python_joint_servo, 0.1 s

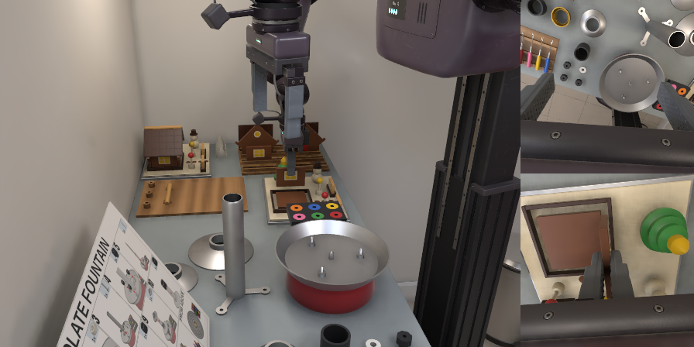R joints 13 79 -66 121 -46 -34 133, 227 -306 88, 0 0 -100, -31 -95 0, 7. L joints 130 34 -123 106 -73 29 156, 474 169 427, 0 0 -100, 0 -100 0, 110. Torso joints 867. Base. Camera 741 804 665, -32 -84 -43, -93 36 0
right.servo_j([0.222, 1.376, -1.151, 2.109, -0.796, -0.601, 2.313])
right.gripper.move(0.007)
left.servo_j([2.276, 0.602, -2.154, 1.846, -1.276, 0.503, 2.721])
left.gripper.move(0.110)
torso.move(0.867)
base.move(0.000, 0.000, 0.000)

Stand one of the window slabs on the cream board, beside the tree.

right.servo_j([0.220, 1.372, -1.152, 2.103, -0.789, -0.601, 2.307])
right.gripper.move(0.004)
